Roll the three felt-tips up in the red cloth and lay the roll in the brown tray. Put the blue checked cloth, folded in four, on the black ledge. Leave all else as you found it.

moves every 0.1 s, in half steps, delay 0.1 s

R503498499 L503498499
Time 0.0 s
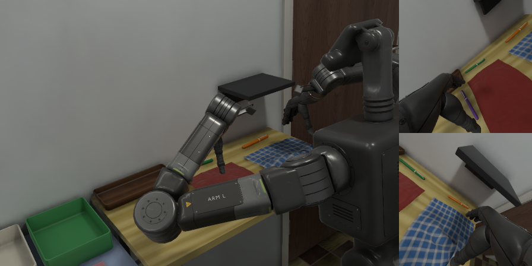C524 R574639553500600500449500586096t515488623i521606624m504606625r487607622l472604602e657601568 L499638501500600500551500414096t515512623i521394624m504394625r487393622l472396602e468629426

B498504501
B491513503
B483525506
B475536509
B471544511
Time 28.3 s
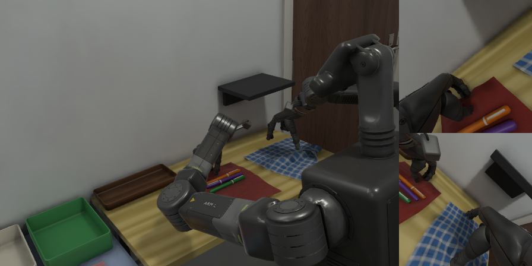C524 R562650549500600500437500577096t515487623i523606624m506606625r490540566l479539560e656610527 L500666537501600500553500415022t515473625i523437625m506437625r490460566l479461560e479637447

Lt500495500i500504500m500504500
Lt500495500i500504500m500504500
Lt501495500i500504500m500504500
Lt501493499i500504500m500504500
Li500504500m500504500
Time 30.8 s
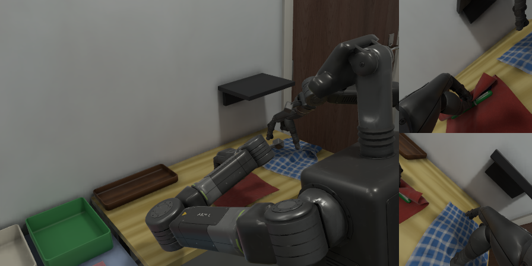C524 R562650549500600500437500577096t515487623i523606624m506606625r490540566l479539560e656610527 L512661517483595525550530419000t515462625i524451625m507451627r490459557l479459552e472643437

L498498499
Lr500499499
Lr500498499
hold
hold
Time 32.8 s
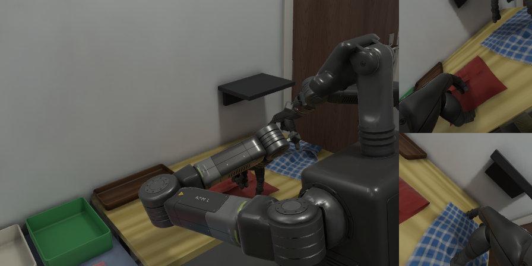C524 R562650549500600500437500577096t515487623i523606624m506606625r490540566l479539560e656610527 L527659493500600500553500415047t515484624i523423626m506423625r490460566l478461559e470628439

hold
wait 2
L501496498
hold
L502498497
hold
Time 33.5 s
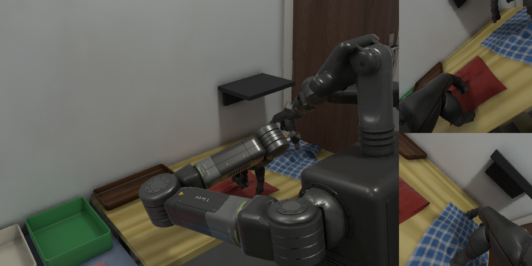C524 R562650549500600500437500577096t515487623i523606624m506606625r490540566l479539560e656610527 L527659494500600500553500415047t515484624i523423626m506423625r490460566l478461559e470628440

L499498497
hold
L498504499t500495500i500506499m500504500
L496516502e494498494
L495524504i500505500m500505500e493494493
L496524502t500496500i500504500m500504500e492494495
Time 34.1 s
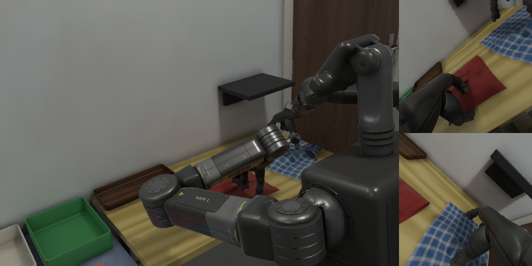C524 R562650549500600500437500577096t515487623i523606624m506606625r490540566l479539560e656610527 L527661494500600499553500415040t515481624i523427625m506426625r490460566l478461559e470628439

L499522502i500504500m500504500e495500497
L500516500t500497500i500505500m500504500e498504496
L499510497t500496500i500504500m500504500
L499508497i500504500m500504500
Lt500496500i500504500m500504500
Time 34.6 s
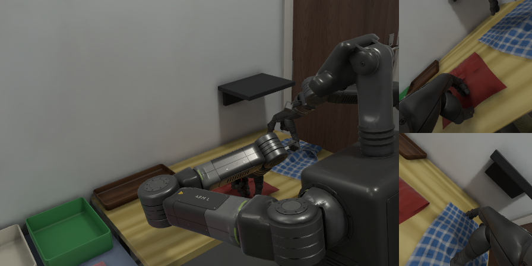C524 R562650549500600500437500577096t515487623i523606624m506606625r490540566l479539560e656610527 L526666495500600500553500415029t515476624i523433625m506432625r490460566l478461559e469627438

Lt500496500i500504500m500504500
Lt500495500i500504500m500504500
Lt500495500i500505500m500504500
Lt500494500i500505500m500505500
L498508496t500493500i500505500m500505500
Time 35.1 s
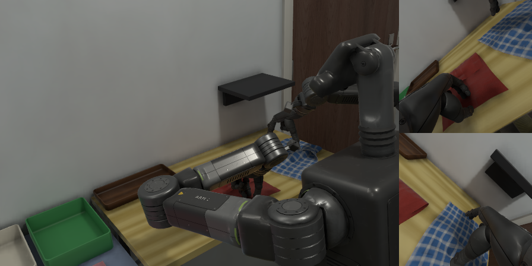C524 R562650549500600500437500577096t515487623i523606624m506606625r490540566l479539560e656610527 L526666495500600500553500415021t515475625i523439625m506438625r490460566l478461559e469627438

L498508496500500500500t500492499i500505500m500505500
Lt500491499i500505500m500505500
Lt500491499i500506500m500505500
Lt500491499i500506500m500505500
L497498501t500491499i500506499m500505500
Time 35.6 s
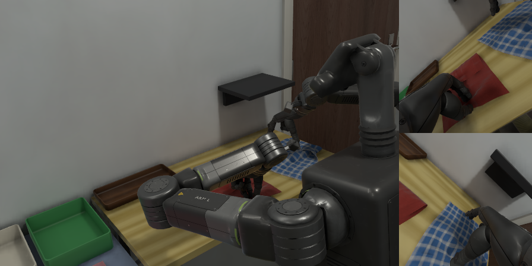C524 R562650549500600500437500577096t515487623i523606624m506606625r490540566l479539560e656610527 L526666495501600500553499415010t515470625i524446626m506446625r490460566l478461559e469628438

L495482504t500492499i500506498m500505500
L491460511500502500500t500494500m500505500e496464502
L486442519497502498500t500494500e493438503
L479438529492500495500t500493499e496442502
L472438541489500491500i499500500m499504498e502458504
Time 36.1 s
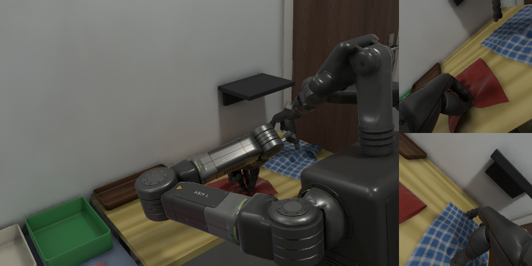C524 R562650549500600500437500577096t515487623i523606624m506606625r490540566l479539560e656610527 L524659498501600498552498415000t515463626i525451625m507451627r490460566l478461559e468621439

L464448553488500490500t501489496i498503499m499506497r500500499l500500499e507472507
L457466565488500490500t501484494i498505498m499508495r500500497l501500497e512482515
L454488570489500491500t502483494i498507498m499509495
L456512567492500495500r500500497l501499497
L459528562495500497500r500500497l501499498
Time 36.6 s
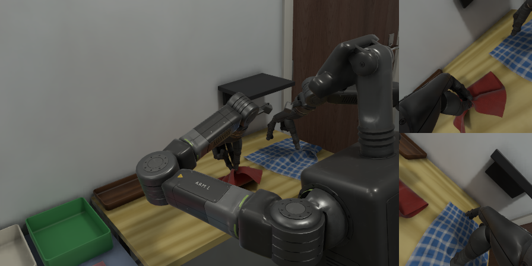C524 R562650549500600500437500577096t515487623i523606624m506606625r490540566l479539560e656611527 L515649513510599486552483416000t515462625i524451625m507451626r490460564l479461557e470614441

L464538558l500500498
L466540550r500500497l500500498
L473540540505500503500l500500498
L479536529507500504500r500499497l500499498
L486530522508500505500l500499498
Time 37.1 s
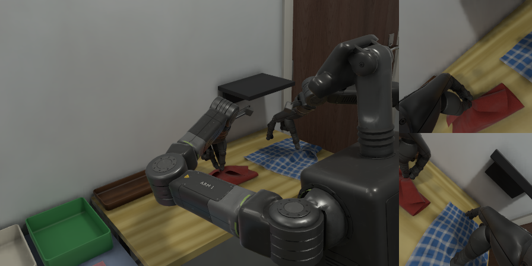C524 R562650549500600500437500577096t515487623i523606624m506606625r490540566l479539560e656610527 L505658528511598484551481416000t515462625i524451625m507451626r490460560l479460554e474618446

L489522514507498504500r500499498
Lr500499498l500499499
L498500499l500499499
Lr499499499
Lr499498499
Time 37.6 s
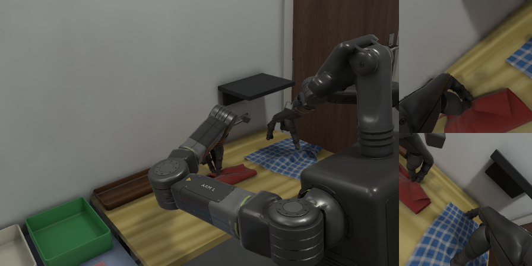C524 R562650549500600500437500577096t515487623i523606624m506606625r490540566l479539560e656610527 L503663532508599488552485416000t515462625i524451625m507451626r490459556l478458551e475621447

Lt501485495i498505498m498507496r500499500
L499496497t501493497i499497500m499499498r500500503l500501501
L499492497t500505499i501486502m499487499r500501504l501502506
L501484494t500512500i500487500m500482500r500502508
L505476489502500501500t500514500i500485500m500483500r500501504l500501504
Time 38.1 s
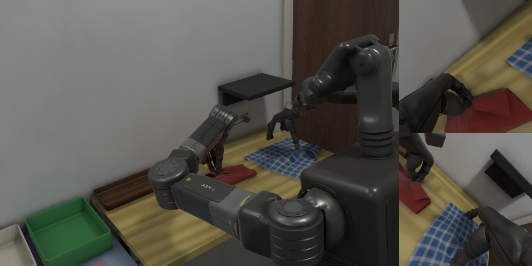C524 R562650549500600500437500577096t515487623i523606624m506606625r490540566l479539560e656611527 L503663532508599488552485416000t515461625i524449625m506449626r490458558l478459552e475621447

L509466482503500502500t500509500m500492500
L515466472505502503500t500503500i499495500r500500502l500500502
L525476459510502506500
L530486448514500508500
L529492450514500508500r500500502l501500501
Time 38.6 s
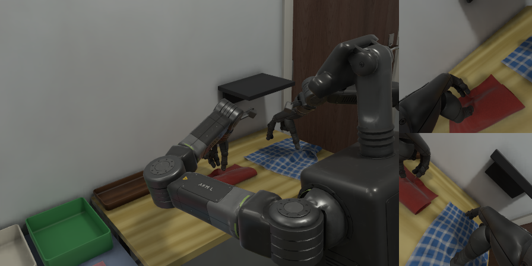C524 R562650549500600500437500577096t515487623i523606624m506606625r490540566l479539560e656610527 L507656526505600493552491415027t515474624i523432626m506432625r490459564l478460558e472618444

L523496460510500506500
L511498479
hold
L499498497
hold
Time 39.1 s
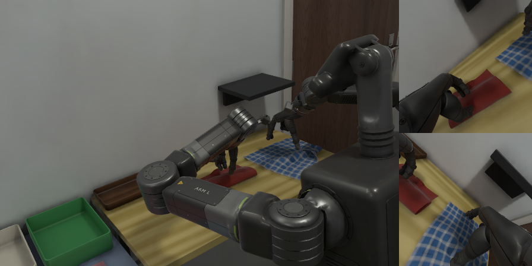C524 R562650549500600500437500577096t515487623i523606624m506606625r490540566l479539560e656611527 L511655519500600500553500415027t515474625i523432626m506432625r490460566l479460559e469619441

L498500499t500504500i500496500m500496500
L494510501t500509500i500490500m500491500
L492524502499500502500t500514500i500486500m500486500
L492538502t500514500i500486500m500486500
L496542500m500491500
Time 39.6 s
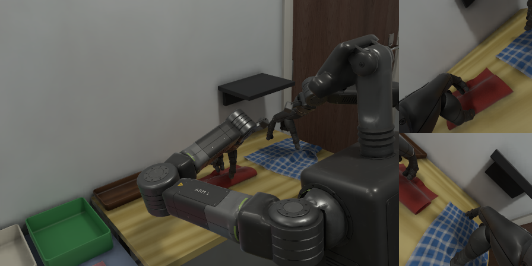C524 R562650549500600500437500577096t515487623i523606624m506606625r490540566l479539560e656611527 L510659520500600499553500415049t515485625i523421626m506421625r490460566l479460559e469621440

L498536499
L499524497
hold
hold
hold
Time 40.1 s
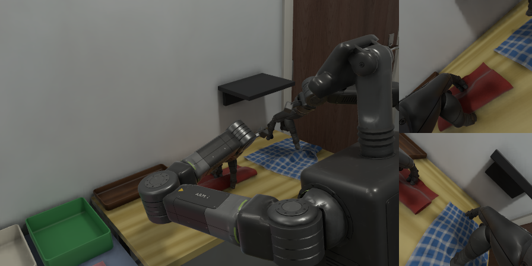C524 R562650549500600500437500577096t515487623i523606624m506606625r490540566l479539560e656610527 L510666520500600500553500415062t515492625i523414626m506415625r490460566l479460559e469625440

Lt500495500i500503500m500505500
hold
Li500503500m500505500
Lt500496500i500504500m500505500
Li500504500m500505500
Lt500496500i500504500m500505500
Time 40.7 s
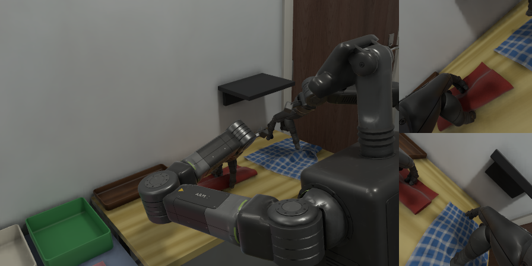C524 R562650549500600500437500577096t515487623i523606624m506606625r490540566l479539560e656611527 L510666520500600500553500415052t515486625i523418626m506421625r490460566l479460559e469625440

Lt500496500i500505500m500505500
Lt500496500i500505500m500505500
Lt500496500i500506500m500505500
Lt500495500i500506500m500505500
Lt500495500i500506500m500505500
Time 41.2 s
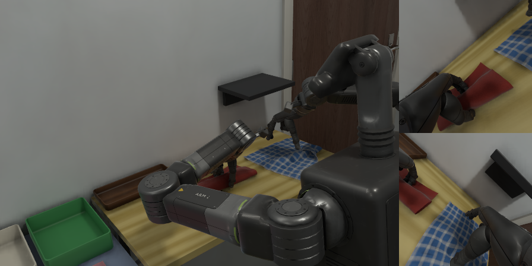C524 R562650549500600500437500577096t515487623i523606624m506606625r490540566l479539560e656611527 L510666520500600500553500415042t515483625i523425626m506426626r490460566l479460559e469625440

Lt500494500i500507500m500506500
Lt500493499i500507499m500506499
Lt500497499i500508499m500504499
Lt500495499i500504499m500502499
Lt501488498i499506498m499505498r500500499
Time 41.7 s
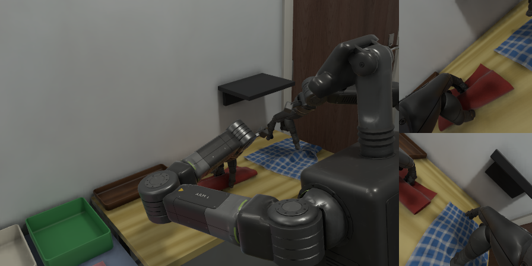C524 R562650549500600500437500577096t515487623i523606624m506606625r490540566l479539560e656611527 L509665520500600500553500415039t514484625i524431626m507430626r490460566l479460559e469625440

Lt502481497i499509498m499507498r500500497l500500497
Lt502477495i499511497m499509497
Lm500507498r500500497
Lt501489497i499506499m500505499r500500497l501500498
Lm500504499l501499498
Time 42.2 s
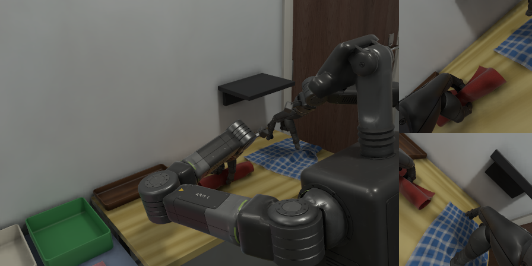C524 R562650549500600500437500577096t515487623i523606624m506606625r490540566l479539560e656611527 L510666520500600500553500415014t516467622i523439624m506437623r490460563l479460556e469625440

Lt501492498i499505499m500504499r500500497l500499498
Lt501491498i500506499m500504499r500500497l500500498
Lm500504499l500500498
Lt500496500i500503500m500502501r500499498l500499498
Lt500499501i500502500m500500501l500499500
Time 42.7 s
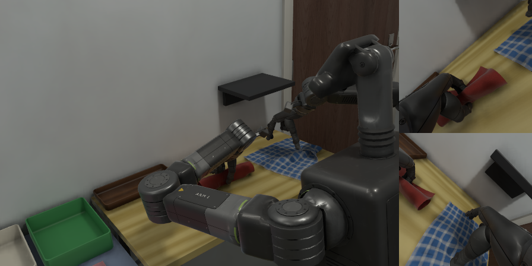C524 R562650549500600500437500577096t515487623i523606624m506606625r490540566l479539560e656611527 L510665520500600500552500415013t516467622i524440625m506440623r490460559l479460553e469625440

Lt500498500m500501501r500499501l500500501
Lt500495499i500503499m500502500l500501502
Lt501492498i499504499m500503499
L499502497t501491498i499505499m500504499
Lt501490498l500500499
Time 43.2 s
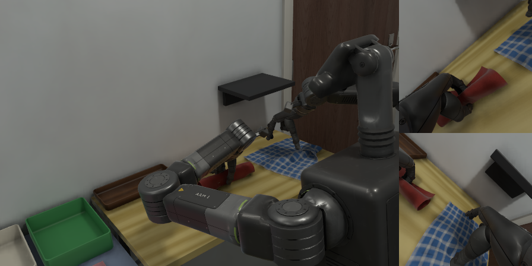C524 R562650549500600500437500577096t515487623i523606624m506606625r490540566l479539560e656611527 L510665520500600500553500415013t515469624i523441625m506440624r490459559l478460554e469625440

Lt501495499i500503500m500502500
Ll501500500
Lt501494499r500500501l501500501
Li499504499
Lm500503499l500500501
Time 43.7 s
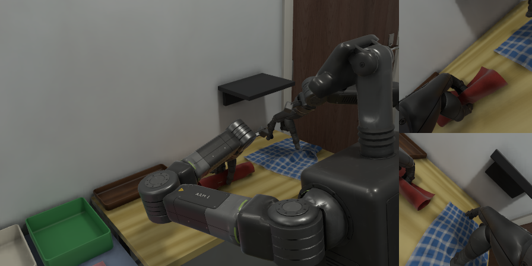C524 R562650549500600500437500577096t515487623i523606624m506606625r490540566l479539560e656611527 L510665520500600500553500415013t515469624i524442625m506441625r490459560l479460554e469625440

L499500497
L499492497t501493498l500500501
L498480499
L496466502e501478503
L495458504t500493498i500504498m500503499e501472503
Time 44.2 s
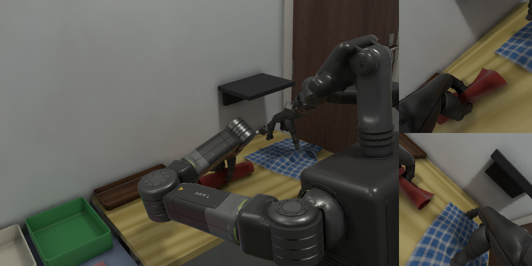C524 R562650549500600500437500577096t515487623i523606624m506606625r490540566l479539560e656611527 L509663520500600499552499415011t515468624i523443625m506442624r490459560l479460555e469624440

L494454506t501492498l500500499
L495466504t501491498i499505499m500504499r499500499
Lt501489497
Lt501488497i499506498m499505498r500499498l500499499
L499498497t501487496i499508497m499506497r500499498l500499498
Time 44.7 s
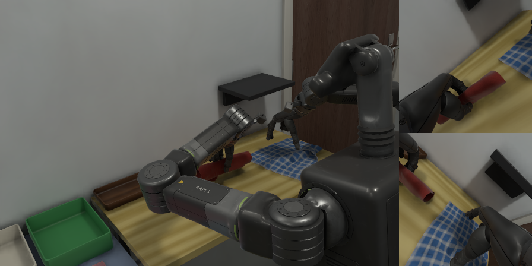C524 R562650549500600500437500577096t515487623i523606624m506606625r490540566l479539560e656610527 L508655522500600499552500415010t515467624i523443626m507442625r490459560l478460554e470619441

Lt501485495m499507497
Lt501484495i498509497r500499498
Lm500507497l501500499
hold
Lt502483495r500500499l500499499
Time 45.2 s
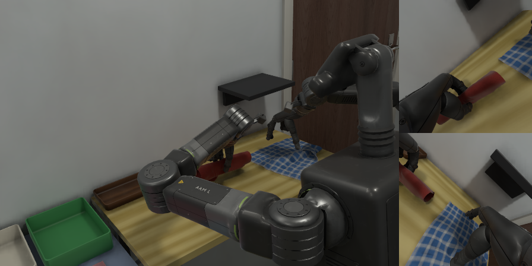C524 R562650549500600500437500577096t515487623i523606624m506606625r490540566l479539560e656610527 L508655522500600499553500415009t515467624i523443625m506443624r490457557l478459552e470619441

hold
L491498492m499508497
L469498481499500497500i498510497
L446498466498500496500
L424498455495498497500t501483494
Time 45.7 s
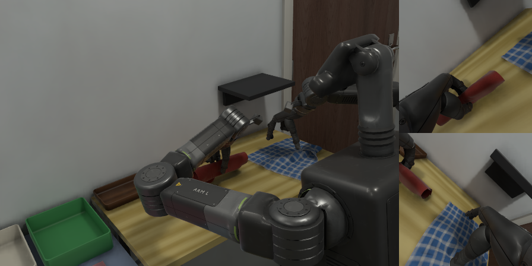C524 R562650549500600500437500577096t515487623i523606624m506606625r490540566l479539560e656610527 L504655519501600499553499415009t515467624i523443626m506443625r490457556l478458551e468619439

L414498449495498497500t501482494e457498433
L412498448495498497500e460496428
L411498449495498497500e465500428
L410498448493498496500i499511496e471500430
L411500449493498496500e476502433
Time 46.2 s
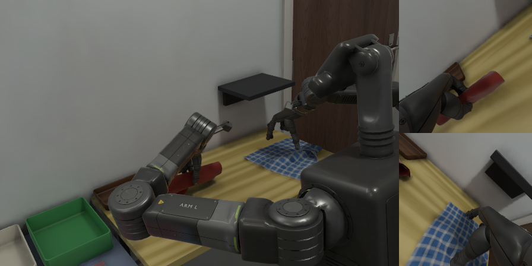C524 R562650549500600500437500577096t515487623i523606624m506606625r490540566l479539560e657610527 L482655506504600494554493416009t515467624i523443626m506443625r490457556l478458551e457620421

L411496454495498497500e480498438
L414502465493498496500m500509496e486500454
L414502494490500494500e497498489
L423502521488500493500e507496523
L432504537488500493500e514494546
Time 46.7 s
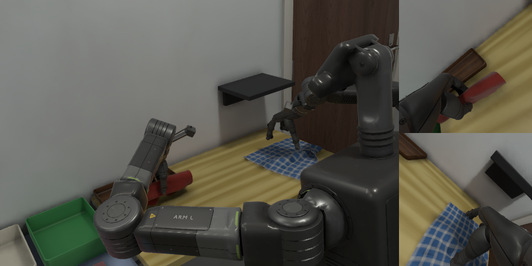C524 R561650548500600500437500577096t515487623i523606624m506606625r490540566l479539560e657610527 L458656499509599487554484417009t515467624i525444626m507443625r490457556l478458551e453619407

L444504545492500495500
L457502546495500497500
L466502543
L472504541
L475508536504500505500
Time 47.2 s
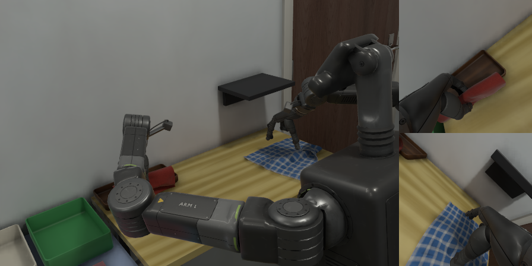C524 R562650549500600500437500577096t515487623i523606624m506606625r490540566l479539560e657610527 L445658510514597480553476419009t515467624i525444626m507443625r490457556l478458551e457618421

L480516528509500508500
L485522521515498510500
L488520516520498513500
L489516514521500515500
L490514512523500517500
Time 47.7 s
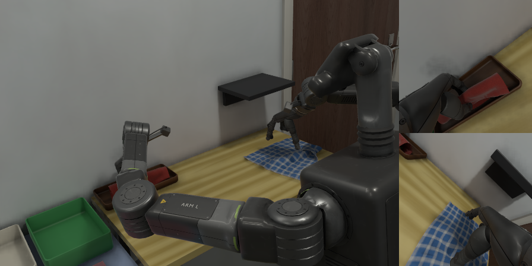C524 R562650549500600500437500577096t515487623i523606624m506606625r490540566l479539560e657610527 L440663518506600492555490417008t515467624i525444626m507443625r490457556l478458551e459621424

L491510511520500513500
hold
hold
hold
hold
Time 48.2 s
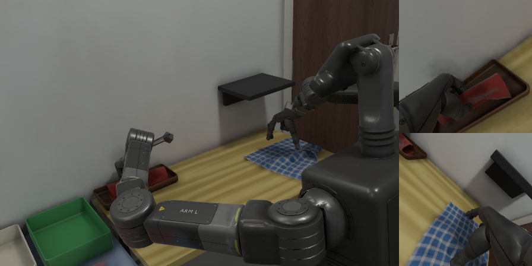C524 R562650549500600500437500577096t515487623i523606624m506606625r490540566l479539560e656610527 L439663521498600503555504417008t514468624i524445625m507444625r490457556l478458551e458624420

hold
L499508497500500500500i498508497m498507497
L499506497t502489497i499501499m499501499r500501502l501501502
L499500497t501502499i499490500m499491500r500501504
L500494496t501510500i500484500m500485500r500501505l501503505
L502480497t500513500i500484500m500485500r500501504l501502506e497484501
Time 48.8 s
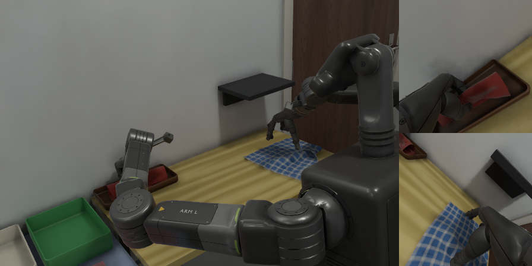C524 R562650549500600500437500577096t515487623i523606624m506606625r490540566l479539560e656610527 L438663521498600504555504416009t514467624i524444625m506443625r490458557l478459552e457624420

L503466495i500491500m500491501l500501505
L508452486t500504500m500497500r500500502l500500503
L513448480r500500502
L513450480m500501500
L511460483r500500502
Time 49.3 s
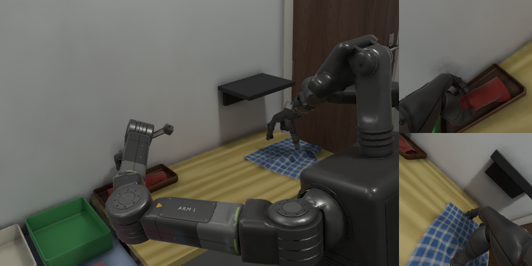C524 R562650549500600500437500577096t515487623i523606624m506606625r490540566l479539560e657610527 L440655519498600503555504417037t515479624i524427625m506427625r490459563l479461559e456620418

L506476490
L503492495
Lr500501501
hold
R502498501t500508502i500497501m500497500 L506498499t500503500i500497500m500497500
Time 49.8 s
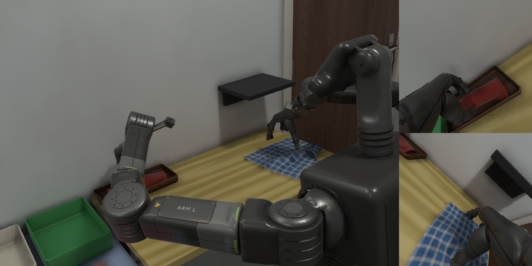C524 R562650549500600500437500577096t515487623i523606624m506606625r490540566l479539560e656611527 L441649516498600503555504417037t515479624i524427625m506428625r490460566l479461559e456618417

R509498508t500513501i500492501m500491500 L525498506t500505500i500495500m500495500
R516498520499502502500t500516501i500489501m500488500 L550500515t500504500i500496500
R525500532499504502500t500512500i500488500m500488500 L576500526499500497500
R533500542498504503500t500511500i500489500m500488500 L593500532e518496539
R537500547498506503500t500512500i500489500m500488500 L600500532501500498500e520494543
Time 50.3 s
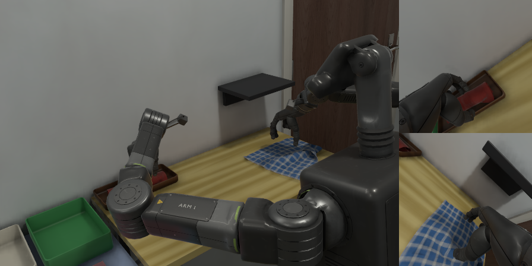C524 R565650554499600499438500579073t515505624i523592625m506592625r490540566l479539560e659611526 L453650521500600503555503417045t515483624i524423625m506423625r490460566l479461559e457618420

R539500550498506503500t500505500i500488500m500488500 L600498532501500498500e523496545
R538500552498506503500t500504500i500490500m500495500 L600500532500500496500e529500551
R540500553498506503500t500503500i500495500m500495500 L599500534e534500555
R540500553498506503500i500498500 L602500533501502498500e538500557
R538502552498506503500t499500500i500499500m500499500 L600500532501502498500e540498556
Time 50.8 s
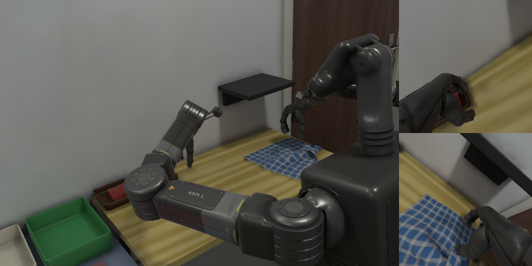C524 R574651567496600497442500581051t515514624i523578626m506580625r490540566l479539560e665612522 L478650529501600503555502417045t515483624i524423625m506423625r490460566l479461559e464617433

R529508551498504503500t500505500i500496500m500497500r500500499l500500499 L597500533500500496500e545498556
R516514553499504502500t500501500i500499500m500499500r500499500l500501500 L597500533e551498558
R500522545t501506499i500498499m500497499r500500499l500500499 L599500531e555498556
R485526535t500499500i500502500m501500500r500500501l500500501 L600500532502500497500e560498554
R482522524 L599500531e564498552
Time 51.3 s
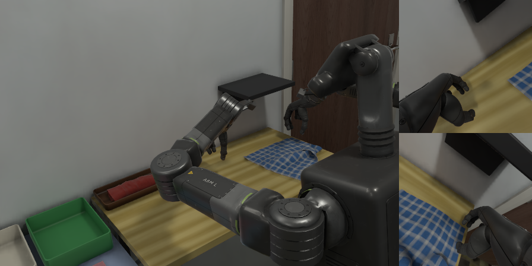C524 R581654581494600495445501584044t515518624i523576625m506577625r490540566l479539559e665614523 L505651539504600503555501416045t515483624i524423625m506423625r490460566l479461559e476617448

R486512515 L599500531e570496551
R494504506m500501500 L600500532499502497500e574484548
L597500533500502496500e575464542
Rr500500499 L578510542502500497500e577468539
L552522549e574494532
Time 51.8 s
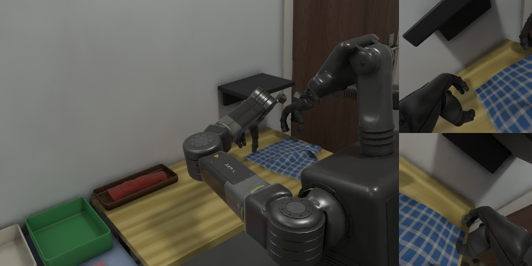C524 R578658586494600495445501584046t515517624i523577626m507578625r490540567l478539560e661615525 L534652549507600504554500416046t515483624i524423625m506423625r490460566l479461559e495612461

L516532546e554516522
L490528534e531518510
L485516517
hold
R500498496
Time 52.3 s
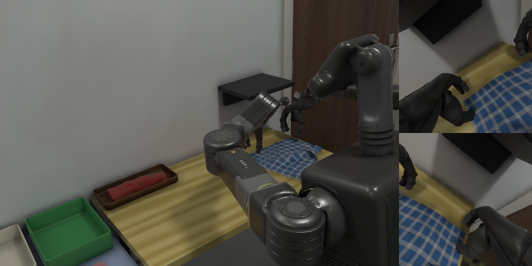C524 R578658586494600495445501584046t515517625i523577626m507578625r490540566l478539560e661615525 L537659559507600504554499416046t515483624i524423625m506423625r490460566l479461559e507613466

L500498496
R501500498t500503500i500497500m500498500 L499500497t500496500i500503500m500503500
R500510500t500505500i500495500m500495500 L499510497t500494500i500505500m500505500
R500520500t500505500i500495500 L499520497i500505500m500505500
R499528497499500502500t500505500i500494500m500495500 L502528497t500496500i500505500m500505500
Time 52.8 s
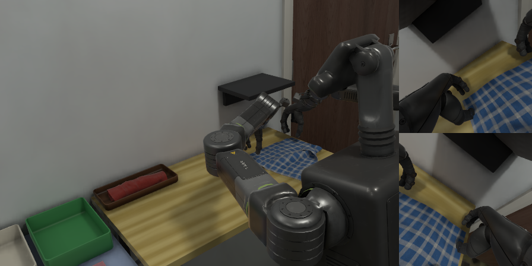C524 R578660586494600495445500584040t515520625i523574626m507574625r490540566l478539560e661615525 L537660559507600504555500416038t515479624i524426625m506426625r490460566l479461559e507614466

R499526497t500504500i500495500m500495500 L502526497t500497500i500505500m500505500
R499520497t500504500i500494500m500495500 L500520496t500497500i500505500m500505500
R499512497t500504500i500494500m500495500 L499512497t500497500i500505500m500505500
R499506497t500505500i500494500m500495500 L498508496501498498500t500496500i500505500m500505500
R500506496t500505500i500494500m500496501 L500508496t500496500i500505500m500505500
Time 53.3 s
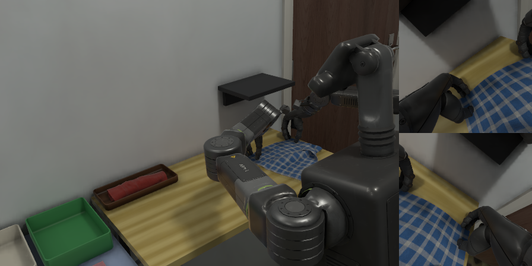C524 R578666586493600495445500584025t515526625i523565626m507567625r490540566l478539560e661617525 L537666559507600505555500416026t515475624i524434625m506434625r490460566l479461559e507618466

Rt500505500i500494500m500496501 Lt500496500i500505500
R501506498t500505500i500494500m500496501 L499508497t500496500i500505500m500504501
Rt500505500i500494500m500495501 Lt500495500i500505500m500504501
Rt500505500i500494500m500496501 Lt500495500i500505500m500504501
Rt499506499i500494499m500495500 Lt500495500i500506500m500504501
